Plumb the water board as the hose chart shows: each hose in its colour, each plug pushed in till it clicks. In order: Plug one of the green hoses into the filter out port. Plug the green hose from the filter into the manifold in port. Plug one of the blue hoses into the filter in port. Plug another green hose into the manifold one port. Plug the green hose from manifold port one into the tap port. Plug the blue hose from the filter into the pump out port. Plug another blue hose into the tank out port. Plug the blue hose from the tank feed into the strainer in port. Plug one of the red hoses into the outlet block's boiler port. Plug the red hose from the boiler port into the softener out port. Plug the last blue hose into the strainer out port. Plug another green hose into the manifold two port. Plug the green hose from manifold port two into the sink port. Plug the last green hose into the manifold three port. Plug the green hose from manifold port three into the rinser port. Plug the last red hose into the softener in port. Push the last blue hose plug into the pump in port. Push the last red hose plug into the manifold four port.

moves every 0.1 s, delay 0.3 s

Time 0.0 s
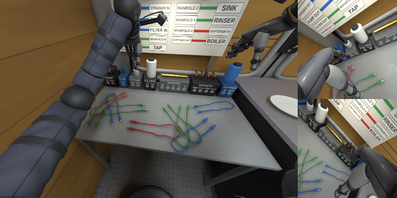C542 R586538343500600500491500600096t515488623i521606624m504606625r487607622l472604602e622554287 L487550368500600500509500400096t515512623i521394624m504394625r487393622l472396602e442557311 E494542

hold
R500498500 L500498500
R500494500e500494500 L500494500e500494500
R500489500e500488500 L500489500e499489500
R499483499e501483499 L499483499e499484500
R499479499e500479500 L499479499e500480500
R500475499e499476501 L500475500e501476500
R500474500e498477503 L500474500e501475500
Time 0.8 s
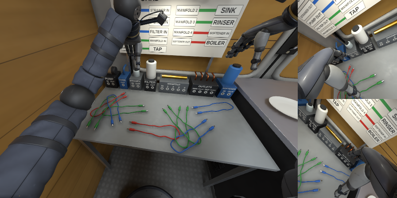C542 R586537343500600500491500600096t515488623i521606624m504606625r487607622l472604602e622554287 L487549368500600500509500400096t515512623i521394624m504394625r487393622l472396602e442558311 E494542

R500475500e498477503 L500475500e501476500
R500478500e500478500 L500478500e500478500
R500479500e501479499 L500480500e499480500
R500478500e500478500 L500478500e500478500
R499478500e500478500 L499477500e500478500
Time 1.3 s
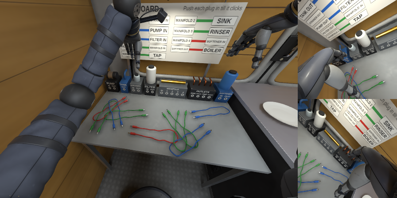C542 R586536343500600500491500600096t515488623i521606624m504606625r487607622l472604602e622553287 L487548368500600500509500400096t515512623i521394624m504394625r487393622l472396602e443556311 E494542

R499478499e500478500 L499478499e500479500
R500479499e501478499 L500479499e499480500
R500478500e500478500 L500478500e500478500
R500477500e500478500 L500477500e500477500
R500478500e500478500 L500478500e500478500
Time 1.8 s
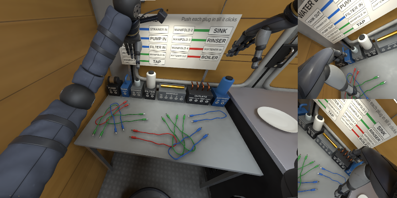C542 R586536343500600500491500600096t515488623i521606624m504606625r487607622l472604602e622554287 L487548368500600500509500400096t515512623i521394624m504394625r487393622l472396602e443557311 E494542

R500479500e500479500 L500479500e500479500
R500479500e500479500 L500480500e500480500
R500479499e500480500 L500480500e499480500
R499482499e502481498 L500482500e499482500
R499487500e503484496 L499486499e499486500
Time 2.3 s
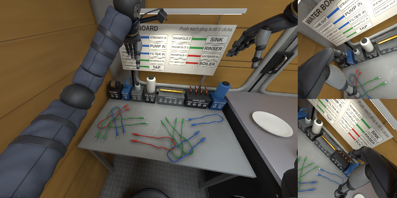C542 R586536343500600500491500600096t515488623i521606624m504606625r487607622l472604602e622554287 L487548368500600500509500400096t515512623i521394624m504394625r487393622l472396602e443557311 E494542

R500493500e502491498 L499492499e499492500
Re500497500 Le499497500
hold
hold
hold
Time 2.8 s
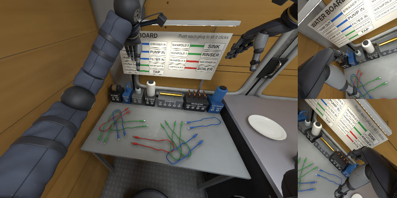C542 R586539343500600500491500600096t515488623i521606624m504606625r487607622l472604602e622555287 L487551368500600500509500400096t515512623i521394624m504394625r487393622l472396602e442559311 E494542

hold
hold
Li499500500m500513500r500505501
Li496500500m500539491r500528499l501515506
Li495500500m501556468r501560478l505546502
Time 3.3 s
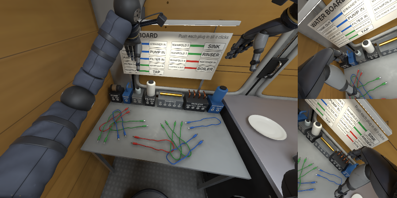C542 R586538343500600500491500600096t515488623i521606624m504606625r487607622l472604602e622554286 L487550368500600500509500400096t515512623i521394624m504394625r487393622l472396602e442558311 E494542

Li496500500m502544454r502557452l507562477
Lm502521462r505531448l505545454
Lm501505481r502506469l503516459
Lr500500490l501501482
Lm500500498r500500498l501499495
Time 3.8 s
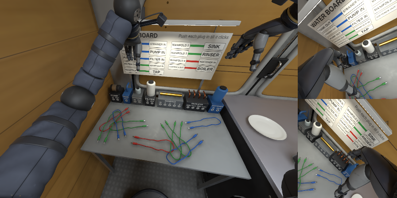C542 R586538343500600500491500600096t515488623i521606624m504606625r487607622l472604602e622554286 L487550368500600500509500400072t515512623i516395624m506456581r490460577l478461581e442558311 E494542

Ll501499497
Ri498500500m500487500r500495501 L500500500r500500499l501500498
Ri496500500m500461491r500472499l501485506 Ll500500499
Ri495500500m501444468r501440477l505454502
Rm502456454r502443452l507438477
Ri498500500m502479462r506469449l506455454
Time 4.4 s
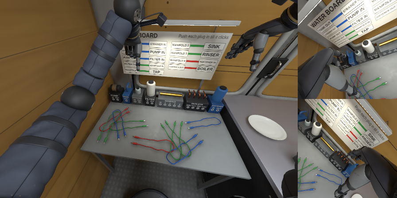C542 R586538343500600500491500600096t515488623i521606624m504603625r487605622l472604602e622554286 L487550368500600500509500400072t515512623i516395624m506456574r490460566l479461560e442558311 E494542

Rm501495481r502493473l504484459
hold
Rm500500498r500501496l501500495
R498504499500501501500t500506502i500494502l501500498
R494516497500502503500t500511501i500489501e508505488
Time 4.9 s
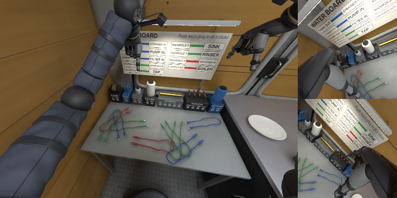C542 R586538343500600500491500600072t515488623i515605624m506543576r491539570l478538563e623554286 L487550368500600500509500400072t515512623i516395624m506456574r490460566l479461560e442558311 E494542

R490529494500503504500t500511501i500488501l500501499
R487540492500504506500t500510499i500489496
R484546491500505508500t500509494i500488488
R482551490499506509500t500511488i501487483
R481552490500506509500t501511484i501490487
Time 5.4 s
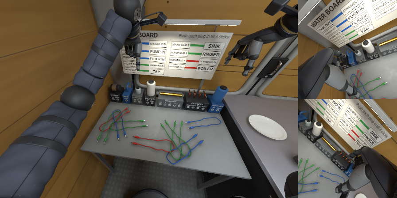C542 R583547341495600500495500600054t515499625i515593625m506544574r491540566l479539560e628559278 L487550368500600500509500400072t515512623i516395624m506456574r490460566l479461560e442557311 E494542

R480553490500506509500t501511488i501490494
R480553490500506509500t501512493i501490499
R481553490501506509500t501510498i501495500
R482553490501506509500t500503499i500497500
R481554490501506509500
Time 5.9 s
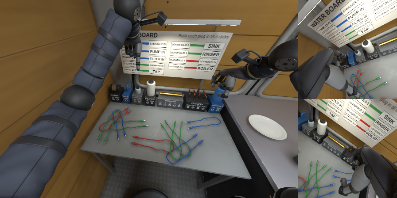C542 R572576336479598501506500600026t517517608i517573608m506544574r491540566l479539560e635560258 L487550368500600500509500400072t515512623i516395624m506456574r490460566l479461560e442557311 E494542

R481554491502506509500t500499500
R481554491502507509500t500503500i500499500
R482552490502506509500t500502500
R483548490502506508500t500504499i501494498m500500498r500500498l500500499
R485543491502505507500t500500499i500499500m500501500r499500500l500500499
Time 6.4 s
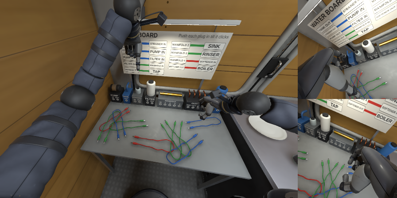C542 R561606331464593506518500598018t517523606i517568608m506543574r491540566l479539560e637559252 L487550368500600500509500400072t515512623i516395624m506456574r490460566l479461560e442557311 E494542

R487535493502504505500t501501500i500501500m500500501l501500500
R491525496501503503500t500500501m500500501r500500501l500500501
R496512498501502502500
hold
hold
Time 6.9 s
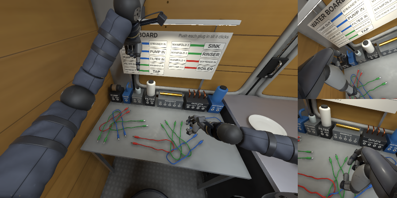C542 R552628326453587513526500597014t517526606i517566607m506544574r490540566l479539559e635568254 L487550368500600500509500400072t515512623i516395624m506456574r490460566l479461560e442557311 E494542

hold
L500500500500501501500
L502500499500503502500
L504500496501506505500
L506501494502509508500
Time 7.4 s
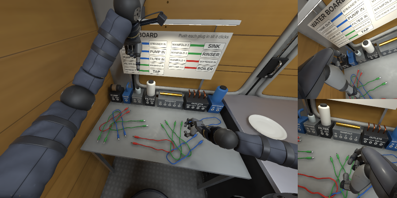C542 R551631326452586514528500596014t517526607i517567607m506544574r490540566l478539560e635571255 L487550368500600500509500400072t515512623i516395624m506456574r490460566l479461560e442557311 E494542

L508502493502513511500
L510504491502517514500
L511505489502520517500e498495500
L511507487502522521500e497494500
L512509486501525524500e499493500
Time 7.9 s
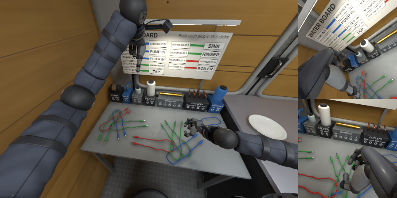C542 R551631326452586514528500596014t517526607i517567607m506544574r490540566l478539560e635570255 L490550366485599504491503400072t515512623i516395624m506456574r490460566l479461560e442557311 E494542

L513512485500528526500e500496500
L513515484500530529500e499494500
L512519484499532532500e498493500
L510522483497534534500e498495500
L508525483496535536500e497495499
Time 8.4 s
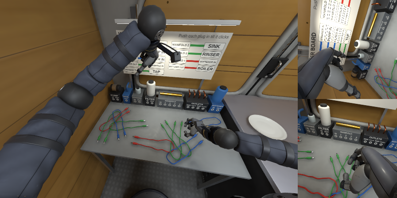C542 R551631326452586514528500596014t517526607i517567607m506544574r490540566l478539560e635571255 L495555359449583523447490416072t515512623i516395624m506456574r490460566l479461560e442555311 E494542

Re500500502 L506528483495536538500e497494499
L504531483493536540500e496493499
L502534482491536541500e497494500
L498538481489536541500e496497500
L494540481487536541500e496493499
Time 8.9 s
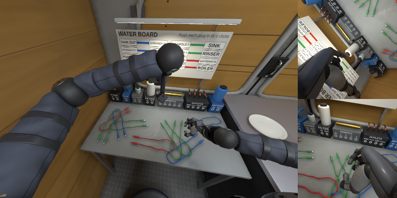C542 R551630326452586514528500596014t517526607i517567607m506544574r490540566l478539560e635570255 L499567351433541562429439464072t515512623i516395624m506456574r490460566l479461560e440551311 E494542

L490542481485535541500e495495499
L486542480483533540500e496494499
L482543479482532539500e496494499
L478542478481531537500e495494499
L474541476479529535500e494493499
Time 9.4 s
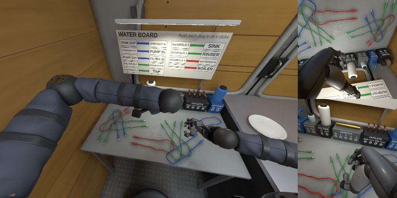C542 R551631326452586514528500596014t517526607i517567607m506544574r490540566l478539560e635570255 L498588342468517593492401515072t515512623i516395624m506456574r490460566l479461560e438548311 E494542

L470538475478526534500e496494499
L468535475478524531500e496496499
L467532476478522528500e494496499
L466527476478519526500e495495499
L467523476479516523500e497496499
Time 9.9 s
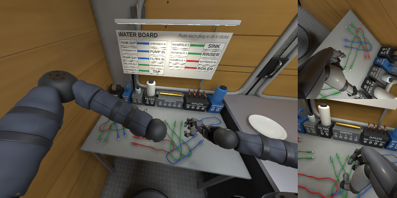C542 R551631326452586514528500596014t517526607i517567607m506544574r490540566l478539560e635570255 L485612329502543590568433530072t515512623i516395624m506456574r490460566l479461560e436544310 E494542

L469519477481514520500e498496499
L472515479483512517500e498497499
L476511482485509514500e496497500
L480508485487507511500e499499499
L484506488490505508500e499498499
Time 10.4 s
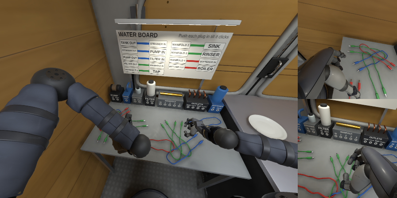C542 R551631326452586514528500596014t517526607i517567607m506544574r490540566l478539560e635570255 L465628313502577563597484517072t515512623i516395624m506456574r490460566l479461560e434542309 E494542

L489504492493503505500
L494502496497502503500
hold
hold
hold
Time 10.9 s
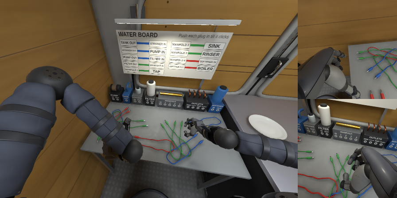C542 R551631326452586514528500596014t517526607i517567607m506544574r490540566l478539560e635570255 L458631307496587550600499509072t515512623i516395624m506456574r490460566l479461560e433541309 E494542

B500500493
B500500478
L501500500 B500500460
R502500499 B500500447
B500500441
B500500444
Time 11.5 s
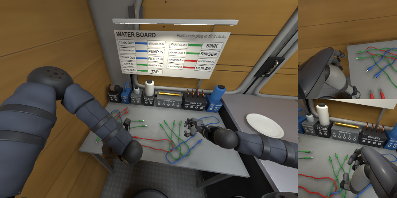C542 R552631326452587514528500596014t517526607i517567607m506544574r490540566l478539560e636570255 L458631307496586550600500509072t515512623i516395624m506456574r490460566l479461560e433541309 E494542

L500500500 B500500455
B500500472
L498500500 B502500490
R498500501 B511500500
L498500501 B525500502
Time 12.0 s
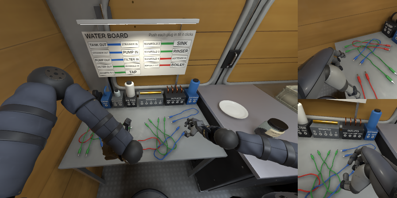C542 R551631326452586514528500596014t517526607i517567607m506544574r490540566l478539560e635569255 L457631308495586550600500509072t515512623i516395624m506456574r490460566l479461560e432541309 E494542

L499501504499500500500 B539500501
B549500501
L500502505 B555500500
B555500500
B551500500
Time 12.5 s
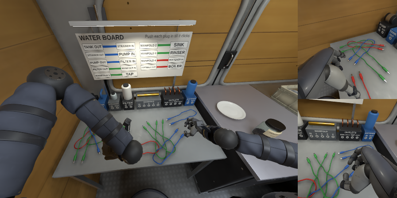C542 R551630326452586515528499596014t517526607i517567607m506544574r490540566l478539560e635570259 L457631308496586550600500509072t515512623i516395624m506456574r490460566l479461560e432541313 E494542

B543500500
R500499497500500500500 L500499497 B530500500
B515500500
R500498496
hold
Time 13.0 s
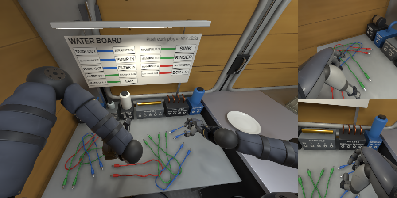C543 R551631326452587514528500596014t517526607i517567607m506544574r490540566l478539560e635570254 L457631307496587550600500509072t515512623i516395624m506456574r490460566l479461560e433541308 E494542

hold
hold
hold
E502503
E511516
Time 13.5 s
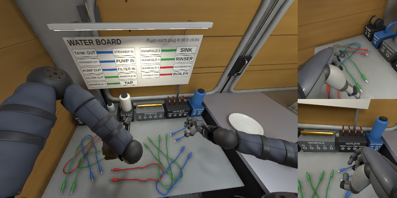C542 R551630326452586514528500596014t517526607i517567607m506544574r490540566l478539560e635570256 L457631308495586550600500509072t515512623i516395624m506456574r490460566l479461560e433541310 E494542

E521530
E524533
hold
hold
hold
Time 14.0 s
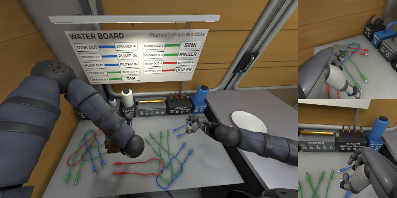C547 R556629324453586517533500595014t517526607i517567607m506544574r490540566l478539560e636568249 L462629310498587550600500504072t515512623i516395624m506456574r490460566l479461560e437539313 E498546

hold
hold
hold
hold
hold
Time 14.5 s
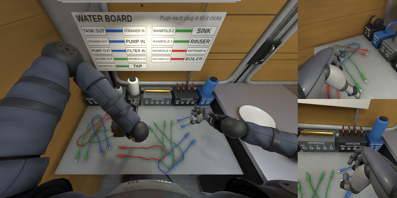C550 R560628322453586518537500593014t517526607i517567607m506544574r490540566l478539560e637567244 L465628312500587550600500499072t515512623i516395624m506456574r490460566l479461560e441538316 E500550

L502502501500498499500
L505505505501495498500e500509501
L508510509501492498500e497517503
L510514512501488497500e497523503
L511518514502484496500e497527503
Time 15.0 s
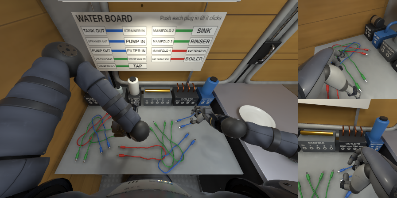C550 R560628322453586518537500593014t517526607i517567607m506544574r490540566l478539560e637567244 L466629313500586550600499501072t515512623i516395624m506456574r490460566l479461560e441538316 E500550

L511522515502481496500e498534502
L508525515501478497500e497538500
L504527513500476497500e495540498
L500528510499475498500e495539496
L496529507498475500500e495539494
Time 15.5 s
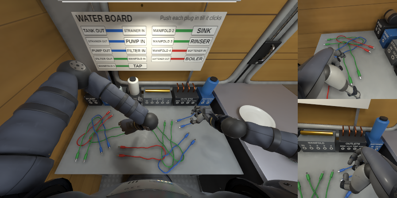C550 R560628322453587518537500593014t517526607i517567607m506544574r490540566l478539560e637567243 L471639320490585551595493530072t515512623i516395624m506456574r490460566l479461560e440552318 E500550

L493528504498476501500e496535493
L490527501498478502500e497532492
L490523498497482503500e497527492
L490519497497486503500e497522492
L492514497498489502500
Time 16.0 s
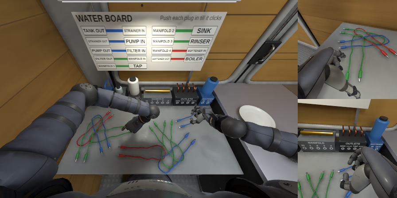C550 R560628322453587518537500593014t517526607i517567607m506544574r490540566l478539560e637567243 L469654324468587538570494571072t515512623i516395624m506456574r490460566l479461560e437573315 E500550

L496507498499494501500
L499503498500498500500
hold
hold
hold
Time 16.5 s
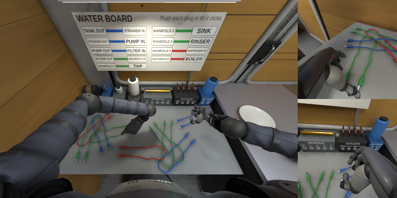C550 R560628322453587518537500593014t517526607i517567607m506544574r490540566l478539560e637567243 L464662322458587527554500584072t515512623i516395624m506456574r490460566l479461560e437584312 E500550

B500500496
B500500486
L500499500 B500500471
L501499500 B500500456
R502500499 L502499500 B500500444
R502500499 B500500436
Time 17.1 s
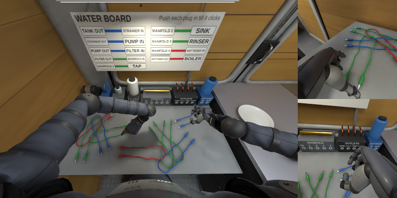C550 R560628322453587518537500593014t517526607i517567607m506544574r490540566l478539560e638567241 L465662322458587527554500584072t515512623i516395624m506456574r490460566l479461560e438584313 E500550

L501500500 B500500432
B500500430
R500499499 B500500432
B500500437
B500500446
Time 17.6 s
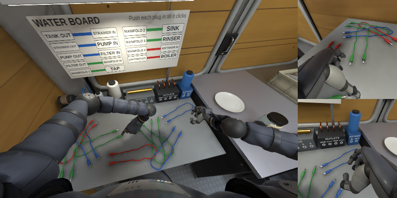C550 R560628322453586518537500593014t517526607i517567607m506544574r490540566l478539560e638567239 L465662322458587527553500584072t515512623i516395624m506456574r490460566l479461560e439584313 E500550

R499500500 B500500457
B500500471
R498500501 L498500500 B500500486
R497500501
R498500501 L498500500
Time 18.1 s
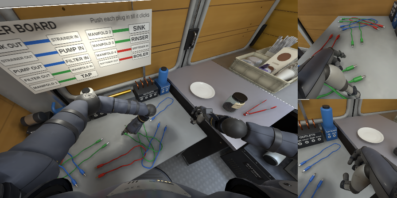C550 R561628322453586519537500593014t517526607i517567607m506544574r490540566l478539560e637566243 L465662323458586527553500584072t515512623i516395624m506456574r490460566l479461560e436584312 E500550

hold
hold
hold
E504501
E524505
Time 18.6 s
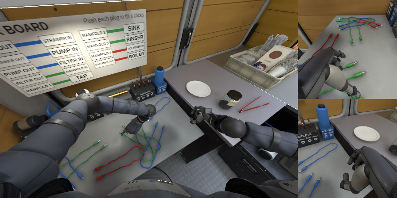C550 R560628322453587518537500593014t517526607i517567607m506544574r490540566l478539560e637567243 L464662322458587527554500584072t515512623i516395624m506456574r490460566l479461560e436584312 E500550

E553510
E579515
E587516
E572513
hold
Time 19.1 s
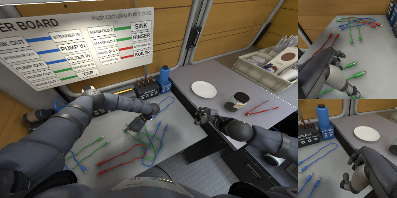C551 R568628316455586523545500589014t517526607i517567607m506544574r490540566l478539560e638567231 L473662325460587531561500579072t515512623i516395624m506456574r490460566l479461560e444584317 E505551

hold
hold
hold
hold
hold
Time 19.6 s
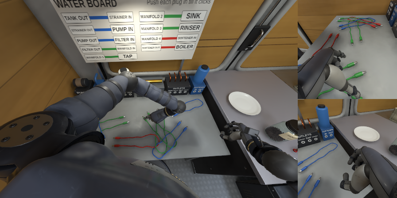C555 R593626289465587536572500569014t517526607i517567607m506544574r490540566l478539560e630566186 L506661330473587542584500554072t515512623i516395624m506456574r490460566l479461560e476582332 E525554

hold
L495512507500499500500t500494501i499511501
L491523514500498500500t500488501i499517499
L491527514500498500500t500488501i500515496
L493526510500498500500t500489498i501513486
L496522505t500489492i501512485
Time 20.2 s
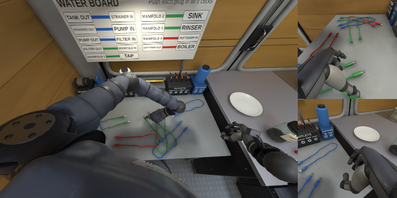C555 R593626289465586536572500569014t517526607i517567607m506544574r490540566l478539560e630565186 L504666333472586542583500556059t515506624i515406625m506456574r490460566l479461560e476585331 E525554

L499517502t500487483i501510489
L500514500t500490485i501510496
L499513500t500489490i501506499
L498513500t501490497
Lt501492499i499504501
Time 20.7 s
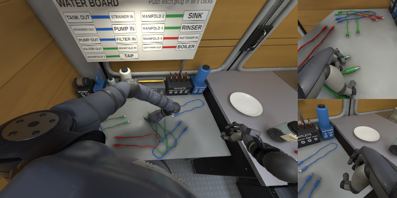C555 R593626289465586536572500569014t517526607i517567607m506544574r490540566l478539560e630566186 L503676336471586541582501557031t516487612i517425608m506456574r490460566l479461560e477590328 E525554

Lt500498500
hold
L498511502t500499500i498503501
Lt501497500
Lt500500499i499500501
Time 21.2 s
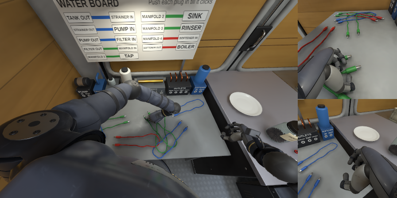C555 R593627289465586536572500569014t517526607i517567607m506544574r490540566l478539560e630566186 L503677336469586540582503557017t516477607i519432606m506456574r490460566l479461560e478592327 E525554

L498502500t499497500i501504499m500500498r500500498l500500498
L498498501t499493499i501508498m500500497r500500497l501500497
L499495501t499491498i501508497m500500497r500500497
L500492501t499501501i499496501m500500502r500500502l500500501
L500493500t500504502m500500502r500500502
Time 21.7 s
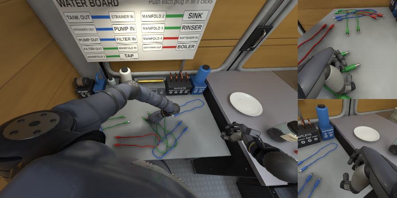C555 R593626289465586536572500569014t517526607i517567607m506544574r490540566l478539560e630565186 L503678336471587541582500557013t518474605i518435607m506457573r490460565l479461559e478592327 E525554

Lm500500502
Lm500500501r500500501l500500501
Lt500496500i500504501
Lt500495500
Li500505500
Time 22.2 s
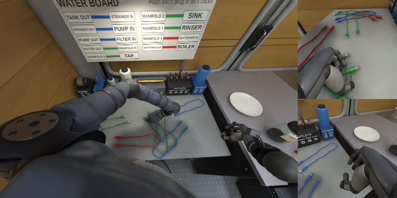C555 R593626289465586536572500569014t517526607i517567607m506544574r490540566l478539560e630565186 L502676336471587541582500557013t517473606i517433607m506457574r490460565l479461559e476590328 E525554

Li501505500
Lt500499500i501505500
Lt500498500i500505500
Lt500497500i500505500
Lt500497500i500503500
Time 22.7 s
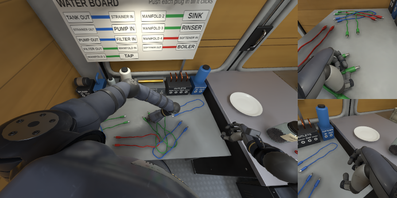C555 R593626289465586536572500569014t517526607i517567607m506544574r490540566l478539560e630565186 L502676336471586541582500557004t517468607i518440608m506457574r490460566l478461560e476590328 E525554

Lt501498498i501503498l500500499
Lt501495496i502507495m500500497r500500498l501500498
Lt501491495i502509494r500500497l501500497
Lm500500497
Lt500490495i501509496m500500497r500500497l501500497
